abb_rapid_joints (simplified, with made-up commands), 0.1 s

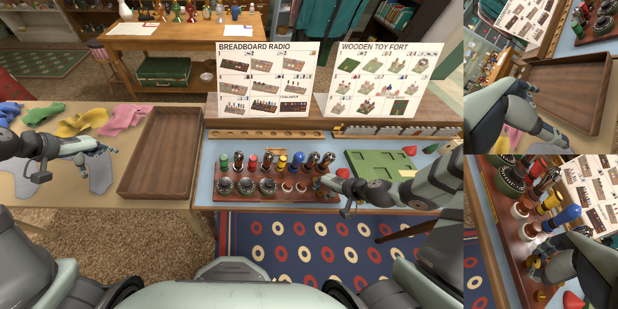R joints 135 28 -30 127 -39 12 -71, 394 -309 813, 0 -1 -100, 88 47 0, 17, tips 12 24 104, 20 55 105, 5 53 105, -8 35 47. L joints 150 10 -58 117 -62 -18 -54, 402 387 976, 0 0 -100, -86 50 0, 61, tips 12 11 103, 13 -89 104, 5 -36 62, -9 -34 55. Torso joints 672. Base. Camera 125 7 1398, 59 1 -80, 2 -100 0
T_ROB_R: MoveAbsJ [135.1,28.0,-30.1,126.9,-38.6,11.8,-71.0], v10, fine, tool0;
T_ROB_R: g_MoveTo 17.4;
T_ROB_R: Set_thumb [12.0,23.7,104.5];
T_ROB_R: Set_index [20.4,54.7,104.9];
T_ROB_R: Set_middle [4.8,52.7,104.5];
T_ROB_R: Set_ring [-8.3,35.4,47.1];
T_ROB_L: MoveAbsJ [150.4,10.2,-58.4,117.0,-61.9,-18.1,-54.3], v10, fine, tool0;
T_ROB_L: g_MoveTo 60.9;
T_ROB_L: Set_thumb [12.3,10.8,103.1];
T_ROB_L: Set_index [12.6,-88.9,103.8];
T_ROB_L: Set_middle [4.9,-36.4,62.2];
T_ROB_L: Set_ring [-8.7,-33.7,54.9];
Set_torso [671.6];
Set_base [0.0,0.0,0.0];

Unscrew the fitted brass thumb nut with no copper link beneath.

T_ROB_R: MoveAbsJ [131.6,27.0,-31.3,116.4,-45.3,-9.8,-86.7], v500, fine, tool0;
T_ROB_R: g_MoveTo 2.0;
T_ROB_R: Set_thumb [15.0,38.7,99.5];
T_ROB_R: Set_index [18.4,45.7,102.9];
T_ROB_R: Set_middle [4.9,48.6,102.8];
T_ROB_R: Set_ring [-8.3,36.4,47.1];
T_ROB_L: MoveAbsJ [150.4,10.2,-58.4,116.9,-62.0,-18.3,-54.1], v10, fine, tool0;
T_ROB_L: g_MoveTo 61.3;
T_ROB_L: Set_thumb [12.4,10.8,103.2];
T_ROB_L: Set_index [12.6,-89.8,103.7];
T_ROB_L: Set_middle [4.9,-36.4,62.3];
T_ROB_L: Set_ring [-8.7,-33.7,54.6];
Set_torso [670.1];
Set_base [0.0,0.1,0.0];
